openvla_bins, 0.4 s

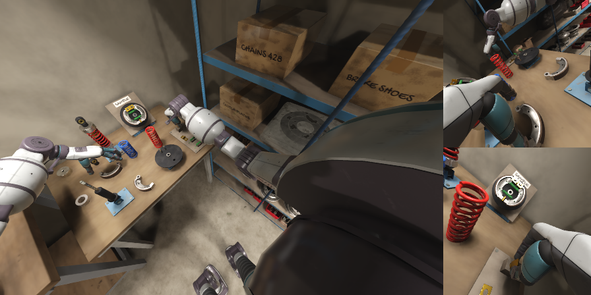R -286 -152 957, 8 47 88, -74 -56 37, 6, tips 22 39 153, 24 77 155, 8 54 93. L -621 91 789, 0 57 82, -78 51 -35, 119, tips 21 14 152, 30 -130 154, 6 -130 154. Base. Camera 1506, 0 -57 -82

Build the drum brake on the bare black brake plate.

128 120 117 128 128 128 0 128 134 126 129 122 126 128 127 124 123 137 140 128 127 127 255 128 128 128 128 128 128 128 128 128 128 128 128
